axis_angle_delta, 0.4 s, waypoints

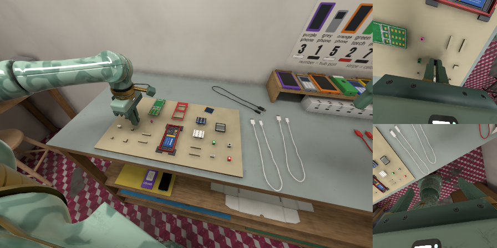R 471 -190 297, 0 0 -100, 0 -100 0, 110. L 414 386 52, 0 0 -100, -96 -27 0, 7. Base. Head 28 47. Camera 172 38 438, 60 32 -73, 47 -88 0

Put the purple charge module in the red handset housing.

right position: 0.0 0.0 0.0; rotation: 0.41 -0.91 0.10 0.1
left position: -2.1 -8.6 0.0; rotation: -0.85 0.52 -0.08 0.3; gripper: 0.5
base: 0.0 0.0 0.0
head: -0.1 0.0
